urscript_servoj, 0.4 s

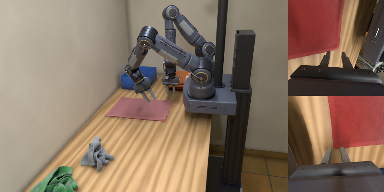R joints -29 49 -7 135 -71 13 7, 278 -86 69, 0 0 -100, 100 -3 0, 29. L joints 1 53 15 97 -27 72 -56, 367 133 125, -52 7 -85, -85 1 52, 37. Torso joints 575. Base. Camera 6 1540 809, 25 -87 -41, -97 -25 -5
servoj([-0.5128, 0.8619, -0.1299, 2.3533, -1.2350, 0.2305, 0.1222]) # right
rq_move(189) # right
servoj([0.0221, 0.9229, 0.2553, 1.6944, -0.4790, 1.2544, -0.9788]) # left
rq_move(169) # left
set_torso([0.575])
set_base([0.000, 0.000, 0.0000])

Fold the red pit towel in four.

servoj([-0.4873, 0.8382, -0.0962, 2.3562, -1.2015, 0.2617, 0.0837]) # right
servoj([0.0283, 0.9007, 0.2604, 1.7039, -0.4822, 1.2349, -0.9827]) # left
